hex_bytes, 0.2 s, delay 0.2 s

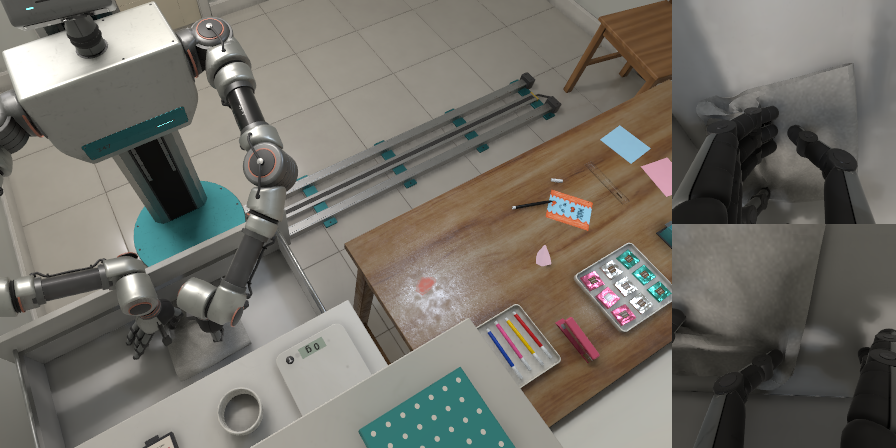R -442 1238 373, 1 100 -2, -79 -1 -61, 82, tips 0 -10 145, 23 100 132, 0 89 139, -23 99 132. L -303 1232 378, -1 100 4, 17 4 -99, 10, tips 0 13 145, 23 -15 147, 0 -15 147, -23 -15 146. Base. Camera 1857, 1 87 49, 100 -1 0

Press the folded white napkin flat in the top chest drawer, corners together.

8008008008008008005758008008008008008008008008008008008007FF80080B800800800EB0800800800800800800800800800800800800800800800
